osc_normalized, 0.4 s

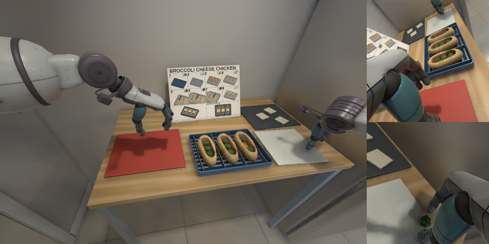R 590 -661 896, 0 -1 -100, 43 -90 1, 23, tips 21 28 154, 22 88 155, 9 55 93. L 639 35 1029, -1 1 -100, -29 96 1, 67, tips 22 -14 153, 30 -101 155, 6 -102 155. Base. Camera 233 -13 1367, 78 -11 -62, -14 -99 0

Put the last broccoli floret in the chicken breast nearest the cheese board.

[0.002, 0.000, -0.010, 0.007, -0.001, 0.000, 0.63, -0.001, 0.022, 0.000, 0.000, -0.013, 0.000, 0.000, 0.000, 0.000, 0.000, 0.000, 0.000, 0.000, 0.000, 0.000, -0.14, 0.000, 0.000, 0.000, 0.000, 0.000, 0.000, 0.000, 0.000, 0.000, 0.000, 0.000, 0.000]
